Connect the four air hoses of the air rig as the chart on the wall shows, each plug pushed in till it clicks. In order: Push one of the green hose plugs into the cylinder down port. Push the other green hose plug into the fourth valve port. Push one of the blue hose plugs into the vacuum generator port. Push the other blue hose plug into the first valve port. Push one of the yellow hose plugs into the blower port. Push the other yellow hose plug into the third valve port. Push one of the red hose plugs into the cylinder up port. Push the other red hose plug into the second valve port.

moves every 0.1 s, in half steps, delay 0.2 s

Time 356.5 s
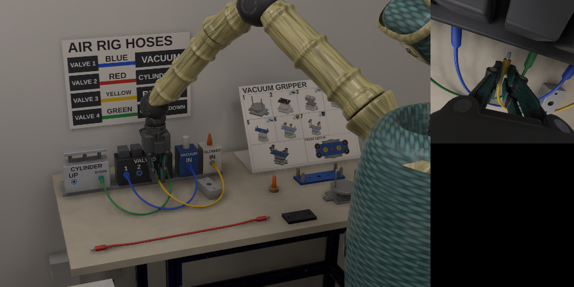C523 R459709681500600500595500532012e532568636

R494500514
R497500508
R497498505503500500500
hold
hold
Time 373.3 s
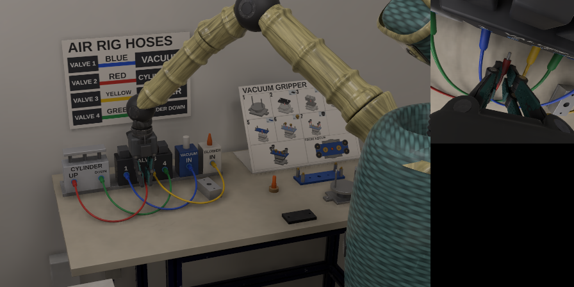C523 R449710675500600500595500532012e531571637

hold
hold
R502498496
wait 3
R495498507
R489498515
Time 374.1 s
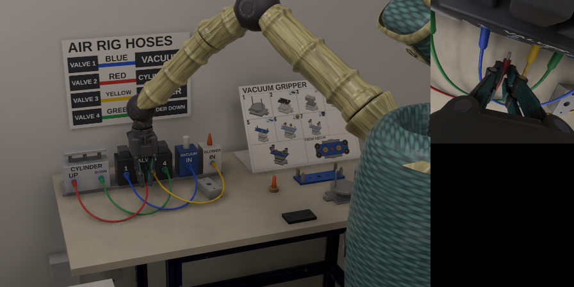C523 R450709674500600500595500531012e531571637

R489498521
R490500522
R492500521
R493498517
R495498510
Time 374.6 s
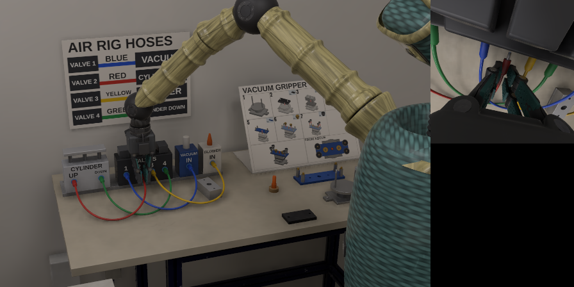C523 R447709679501600500595500531012e530575639

R498500507
hold
hold
R497500508
R495500515
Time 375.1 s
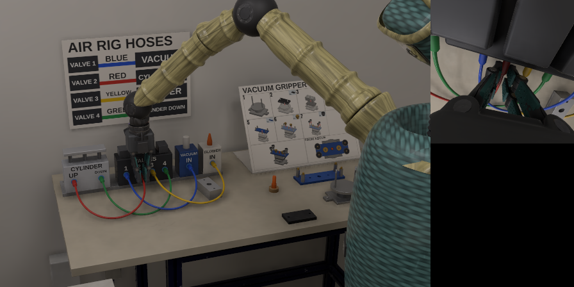C523 R447709681501600500595500532012e530575640

R495500518
R495500518
R493500517
R495500515503500503500
hold
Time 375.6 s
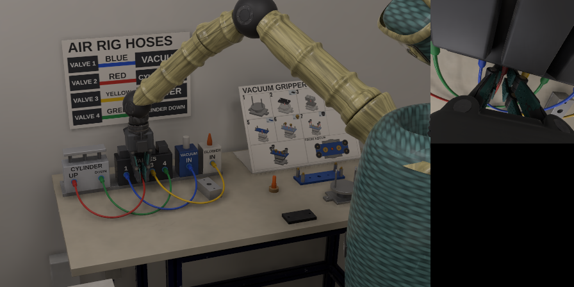C523 R446709683501600499595499531012e530577641

hold
R497500505501500501518
R499498501
hold
R502498496
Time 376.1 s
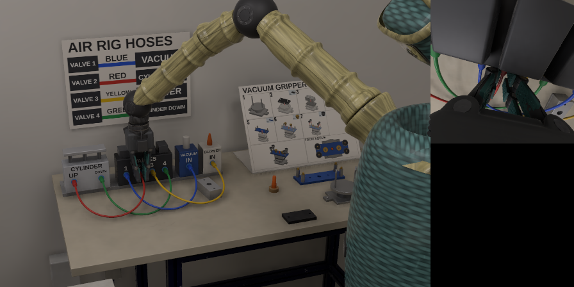C523 R446709683500600499595500532030e530577642

R500496494
R502494496
R505478493
R512458484
R529440461501500501500
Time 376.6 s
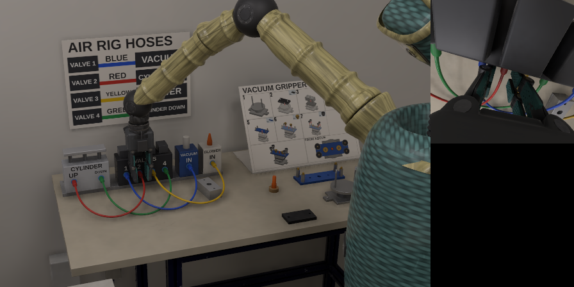C523 R446708682500600499595500532031e531575641

R547428442504500504521
R561416433508500512500
R568408432513500518540
R569398442518500527534e586376405
R562392456522500534540e595384397
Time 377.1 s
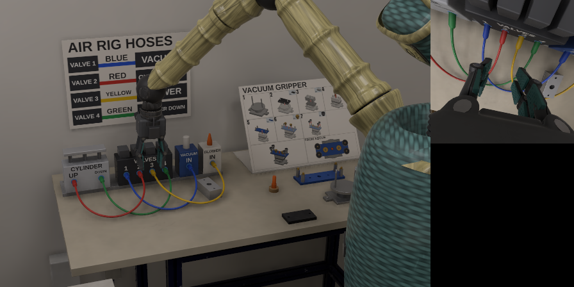C523 R459688669491599506595507532066e546550628

R554398465525500537525
R547412472525500537515
R535436479518500529500
R522460486513500521500
R509482492
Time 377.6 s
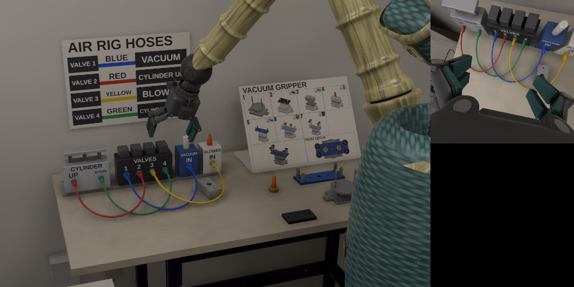C523 R473663660460588525588530535112e569527605

R503494497
R500498500500500500500
hold
R500500500
hold
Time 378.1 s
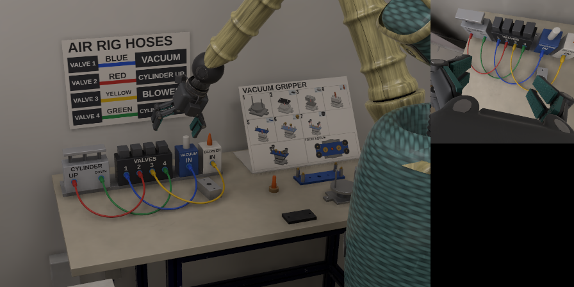C523 R474661659456585528587533536112e572525601

hold
hold
R499500499
hold
hold
R500500500
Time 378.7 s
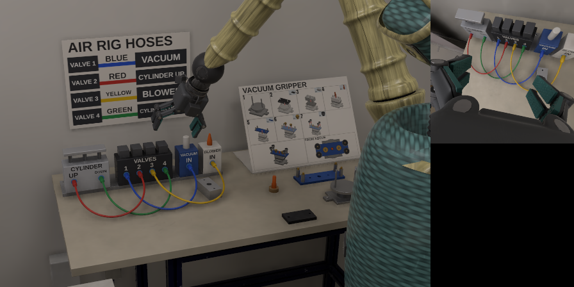C523 R474661659456585528587533536112e571525601

hold
hold
hold
hold
hold
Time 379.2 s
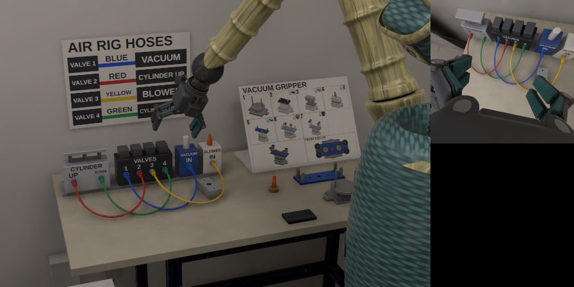C523 R474661659456585528587533536112e571525602

hold
hold
hold
hold
hold
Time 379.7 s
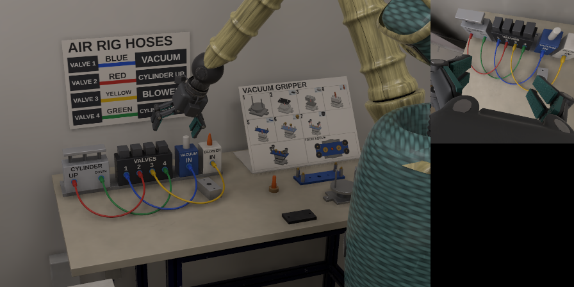C523 R474661659456585528587533536112e571525602

done
